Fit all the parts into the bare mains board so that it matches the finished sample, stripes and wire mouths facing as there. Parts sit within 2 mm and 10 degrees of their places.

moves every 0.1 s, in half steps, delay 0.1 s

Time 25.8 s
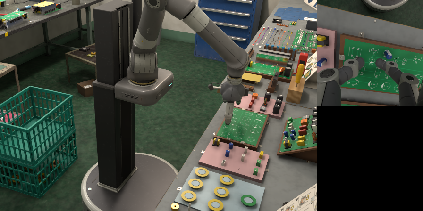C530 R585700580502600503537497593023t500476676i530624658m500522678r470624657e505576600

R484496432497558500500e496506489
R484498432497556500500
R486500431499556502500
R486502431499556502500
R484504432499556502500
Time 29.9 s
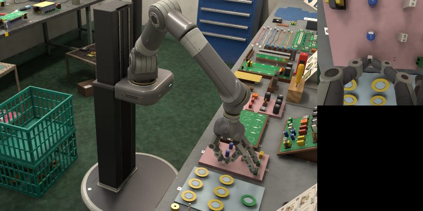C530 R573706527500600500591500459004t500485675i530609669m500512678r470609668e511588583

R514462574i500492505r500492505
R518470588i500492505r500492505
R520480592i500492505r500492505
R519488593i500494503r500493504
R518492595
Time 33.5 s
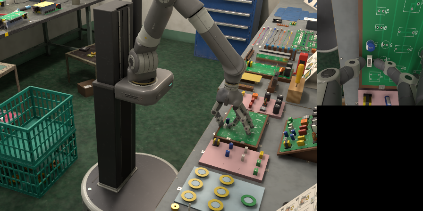C530 R585710587500600500591500458019t500478676i530614665m500520678r470611667e515574610

R535460520500534500500i500507494m500499500r500510492
R552466530500552500500i500504497m500498500r500506495
R561474535499560502500r500504497
R563478533500562500500i500501499
R564482535500562500500
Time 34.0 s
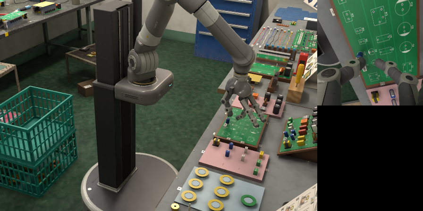C530 R599700595500600499560499420017t500479676i530624657m500519678r470625657e521574615

R563484536500562500500
R563488536500562500500i500504497
R564488535500562497500e538516504
R564490535500562497500i500503497
R563492536498564499500
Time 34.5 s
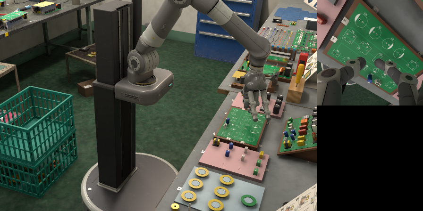C530 R615696604500600499509500400017t500479676i530625657m500519678r470625657e532578618

R563494536498562499500
R563494536498562499500
R564496535500564500500
R565498537501562498500
R563502536500562497500
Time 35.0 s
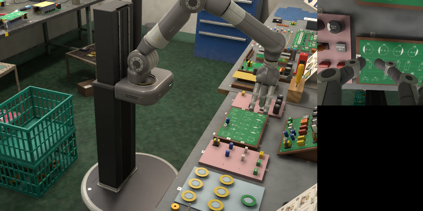C530 R633695614498600499449499414017t500479676i530625656m500519678r470625657e546585623

R561504535498562499500
R564508535498562499500
R563514533498560499500e548540520
R548522527498546499500
R529528518501530498500
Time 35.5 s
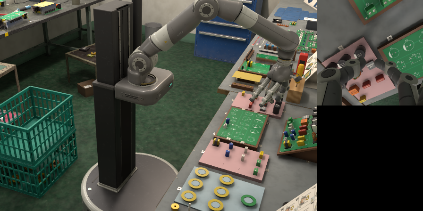C530 R650697624498600499410498456017t500479676i530625656m500519678r470625657e559595629

R514518508501514498500
hold
hold
hold
R500512500t500495500m500504500
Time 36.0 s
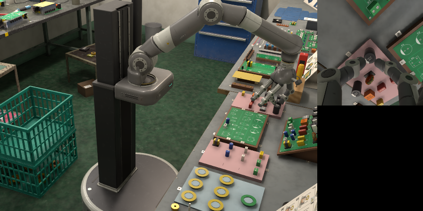C530 R653700626499600500406499465017t500479676i530625656m500519678r470625657e561597630

R499522502t500489500m500511500
R499528502
R500526500
R500520500
R498512499
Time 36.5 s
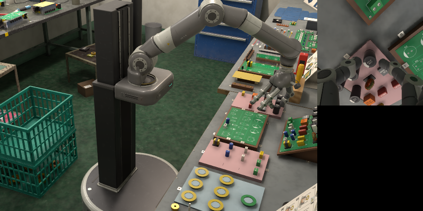C530 R653707626499600500406499465038t500468676i530625656m500530678r470625657e563599630

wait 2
R500500500
hold
Rt500504500m500496500
Rt500505500
Rt500505500m500496500
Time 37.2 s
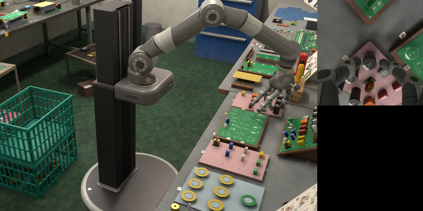C530 R652708626499600500406499465032t500471676i530625656m500527678r470625657e563599630

Rt500505500m500496500
Rt500505500m500496500
Rt500505500m500496500
Rt500501499i500499501m500498499
Rt500504498i500496504m500494498r500498502
R500498500t500505498i500493506m500491497r500493506
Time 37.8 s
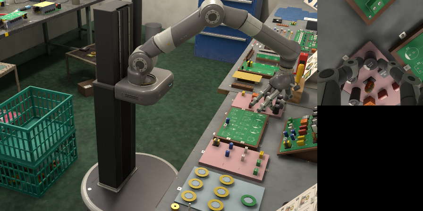C530 R652708626499600500406499465027t500475676i530625657m500525678r470625657e563599630

R498480499i500493506r500491508
R494460495t500505499i500492506r500491507
R470454474i500492506r500491506
R444460451i500492506r500494505
R428472439i500492505r500498501
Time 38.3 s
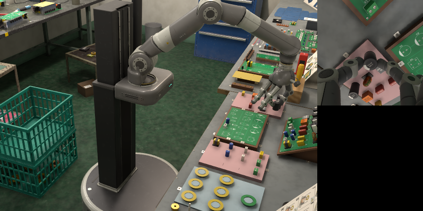C530 R648700622499600499406499465025t500475676i530613666m500524678r470608670e555592628

R425484437i500492505
R425498437i500493504r500498501
R428508439i500492504r500495503e454472477
R444518454e470484480
R466526471i500494503r500496502e488496486
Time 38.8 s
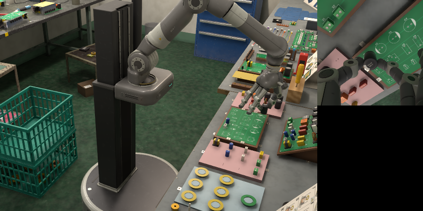C530 R628699605500600500406499465025t500475676i530601673m500524678r470605672e542583623

R486520489i500494502r500497501
R495506496r500497501
Rr500496502
Rr500495502
R502500501
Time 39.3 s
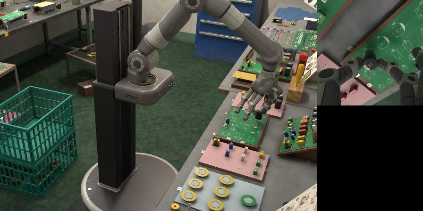C530 R625702602499600500406499465025t500475676i530594676m500524678r470599674e542583622

R500506503r500496501
R500512503
R502514501
R502510501
R500508500
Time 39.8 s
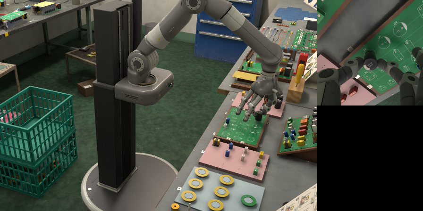C530 R625704603499600500406499465025t500475676i530594676m500524678r470594676e544584622

R500508500
R500506500
hold
hold
R500500500t500504499m500494499
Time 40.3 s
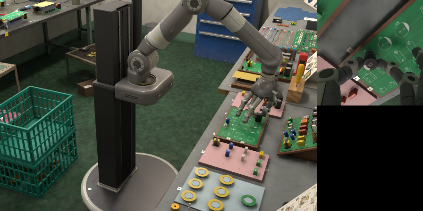C530 R625706603499600500406499465025t500475676i530594676m500524678r470594676e544584621

R500502500t500501500m500498500
Rt500499500m500501500
Rt500498500m500502500
Rt500497500m500503500
Rt500496500m500504500
Rt500496500i500506498m500502500r500506498
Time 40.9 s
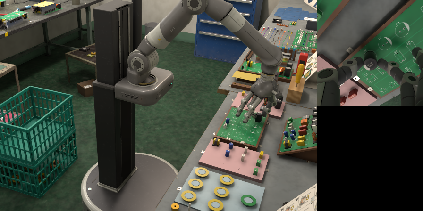C530 R625706603499600500406499465032t500472676i530594676m500527678r470594676e544585621

R498496499i500518491m500501500r500518491
R499482494500502500500i500520489r500520489
R497466485500506500500i500518488m500501500r500517489
R492466455500516500500i500513490r500513490
R484478427500524500500i500509492r500509492
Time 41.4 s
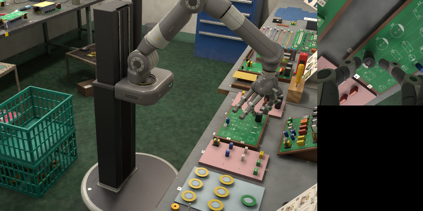C530 R624700596499600499404499473036t500469676i530620661m500529678r470620661e542583621

R481488410500530500500i500506495r500506495
R483492408499532502500r500504497
R481496407500532503500
R481500407500532503500
R481502404499532502500e505520461
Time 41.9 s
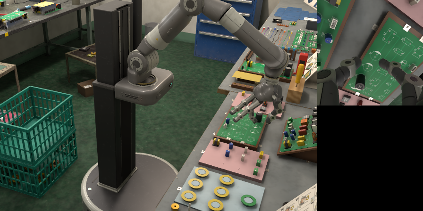C530 R619698572497600500400497501037t500469676i530624657m500529678r470625657e543586614

R483502408499532502500
R481506407500532503500
R483508408499532502500
R481512410500530500500
R482516415500528500500
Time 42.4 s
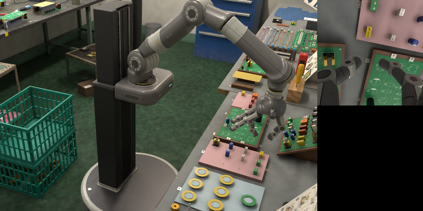C530 R614700547496600502405495531037t500469676i530624657m500529678r470625657e546594602

R486526436498522499500
R494530465498512499500
R497520485
hold
hold
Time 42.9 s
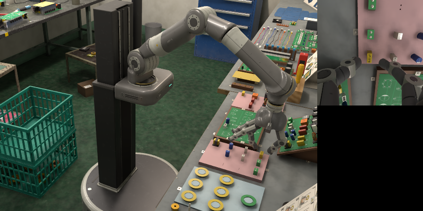C530 R612706537496600502409496541037t500469676i530624657m500529678r470625657e548599597

hold
R500504503t500505500m500496500
R500510503t500506500m500495500
R500512500t500506500m500495500
R500512500t500501500m500499500
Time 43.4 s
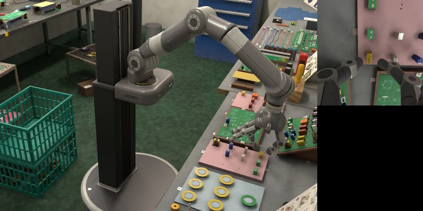C530 R612708537496600502409496541027t500475676i530624657m500524678r470625657e548600597

R500516500t500504499i500498502m500494499r500498501
R500522500t500502500i500501500m500497500r500499500
R500518500t500504499i500499501m500496499r500499500
R500510500t500501500i500501499m500500501r500502498
R500504500t500499500m500501500r500502499
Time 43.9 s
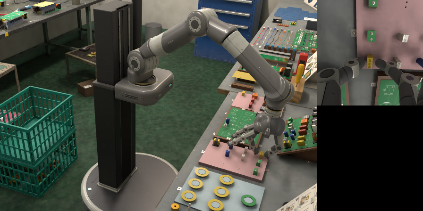C530 R612712537496600502409496541021t500477676i530622659m500521678r470624657e549601597

Rt500499500i500503497
hold
hold
Rt500504500m500496500
Ri500503497
Rt500504500m500496500
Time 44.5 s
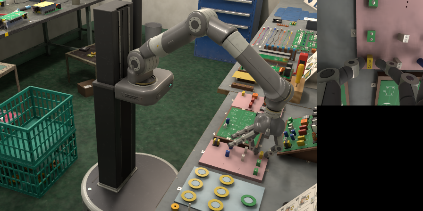C530 R612712537496600502409496541017t500479676i530622660m500519678r470625657e549601596

Rt500504500m500496500
Rt500504500i500503497m500496500
Rt500504500m500496500
Rt500504500m500495500
Rt500502499i500503497m500496498r500499501
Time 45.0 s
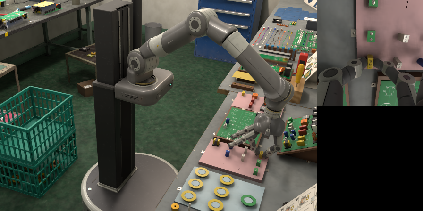C530 R612712537496600502409496541009t500483676i530621661m500515678r470625657e549601596

Rt500505498i500500499m500491496r500496503
Rt500508496i500496503m500487494r500492507
R500498500i500494505m500488495r500493506
R500478500t500508497i500495504m500488495r500492506e491492498
R499458504500494500500i500496502r500492506
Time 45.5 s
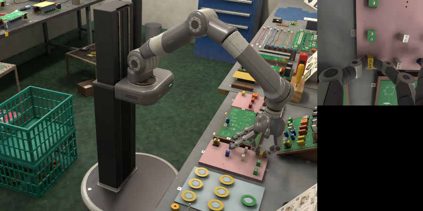C530 R613710537496600502409496541007t500484675i530612667m500514677r470616664e548600596

R488454519500474500500i500497502r500492505
R479464534500452500500i500497502r500492505
R475474542500440500500i500494504r500492505
R475484542502436501500i500496503r500492505
R475490542502436501500
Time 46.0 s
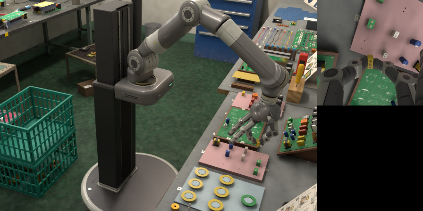C530 R607701547496600500400496491007t500484675i530606672m500514677r470602673e540590602

R474492543500436503500
R473494545499438502500i500502498
R476498544500438500500e463472512
R474500543502436501500i500502499
R474500543502436501500i500496502
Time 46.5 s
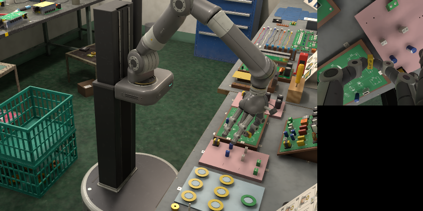C530 R599700559497600496425495434007t500484675i530608670m500514677r470600674e530582606

R476506544502438501500
R477512540502442501500i500497501
R482524529502456501500i500497502
R488530519502474501500i500496502
R495520509502488501500
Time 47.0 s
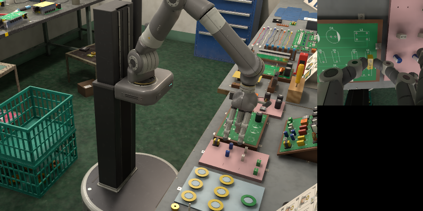C530 R594706567498600496458495409007t500484675i530600675m500514677r470600674e526579609

hold
R500500500i500498501
hold
R500502500
R499508502
R500514503
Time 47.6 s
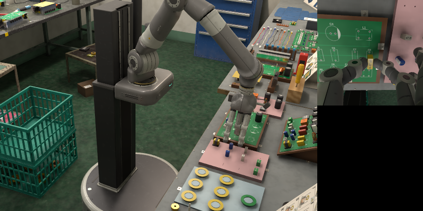C530 R594706567498600496458496409007t500484675i530597676m500514677r470600674e526579608

R502514501
R500510500
R498508499
R500508500
R500506500
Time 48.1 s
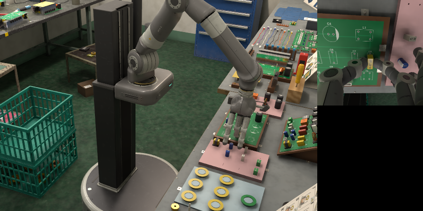C530 R594710568497600496458496409007t500484675i530597676m500514677r470600674e528580607

hold
hold
Rt500506498m500491497
R500502500t500502499m500497499
Rt500499500m500501500
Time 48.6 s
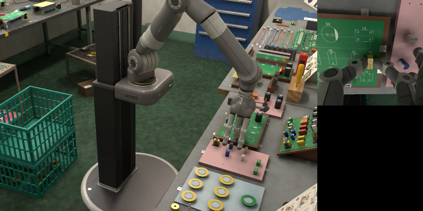C530 R594710568498600496458496409008t500484675i530597676m500514678r470600674e528580607

Rt500498500m500502500
Rt500497500m500503500
Rt500497500m500503500
Rt500497500
R500496500t500497500
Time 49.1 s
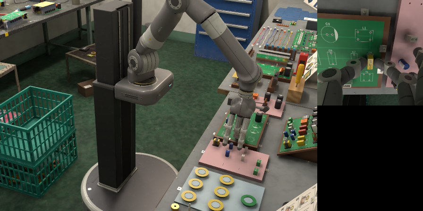C530 R594710568497600496458496409015t500480675i530597676m500518678r470600674e528580607

R500478503500498500500
R505458509500494500500i500510494r500509494
R518460539500478500500i500516490m500501500r500514491
R532472570500462500500i500520487r500518487
R537484587499454502500i500517488r500515489
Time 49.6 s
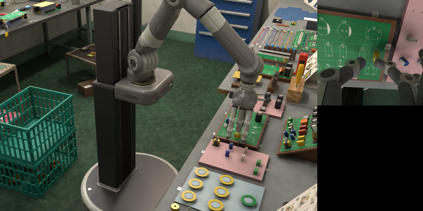C530 R599702578499600495478495403018t500478675i530615665m500519678r470616664e525577612

R539490591499452502500i500511491r500510492e502494520
R540492589498452499500i500507495r500506495
R538494588498452499500i500504497
R539496591500452500500
R539498591500452500500
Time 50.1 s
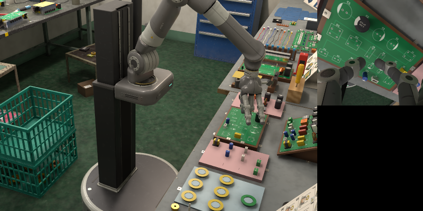C530 R609700601501600494521493402018t500478675i530625657m500520678r470624658e527576618

R540498589498454499500
R540498589497452498500
R539498591498452499500
R537500589498452499500e524510506
R538502588500452497500
